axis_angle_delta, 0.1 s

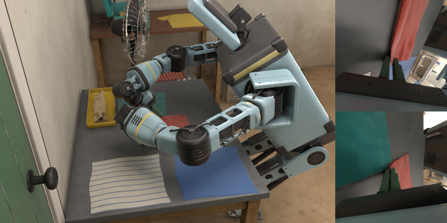R 481 28 785, -70 -15 -70, -68 -15 72, 2. L 438 234 783, -69 -14 -71, -69 -15 71, 9. Base. Camera 382 1228 1554, 4 -85 -53, -100 -4 -2

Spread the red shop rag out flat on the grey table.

right position: 0.1 0.1 0.1; rotation: -0.02 1.00 0.03 0.2; gripper: 1.1
left position: 0.1 0.0 0.1; rotation: -0.31 0.10 0.95 0.6; gripper: 1.1
base: 0.0 0.0 0.0
